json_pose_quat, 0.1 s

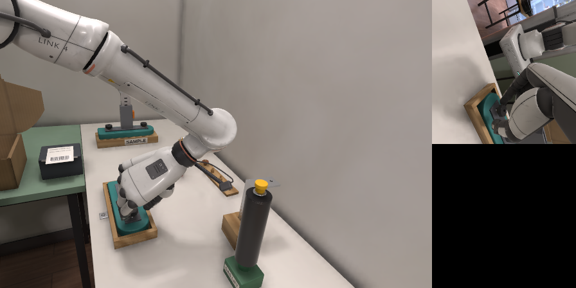R 498 -36 66, 0 52 -85, -100 1 0, 21, tips 20 32 177, 22 91 179, 8 58 98, -14 60 80, -30 59 73. Base. Camera 252 -506 494, 68 62 -40, 70 -71 10
{"arm": {"position": [0.498, -0.036, 0.066], "rotation": [0.190, -0.677, 0.685, 0.191], "gripper": 0.021, "thumb": [0.020, 0.032, 0.177], "index": [0.022, 0.091, 0.179], "middle": [0.008, 0.058, 0.098], "ring": [-0.014, 0.060, 0.080], "little": [-0.030, 0.059, 0.073]}, "base": [0.000, 0.000, 0.000]}

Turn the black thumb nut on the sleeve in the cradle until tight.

{"arm": {"position": [0.499, -0.014, 0.066], "rotation": [0.191, -0.677, 0.685, 0.190], "gripper": 0.019, "index": [0.022, 0.088, 0.179], "middle": [0.008, 0.058, 0.100], "ring": [-0.015, 0.061, 0.079], "little": [-0.029, 0.059, 0.073]}}
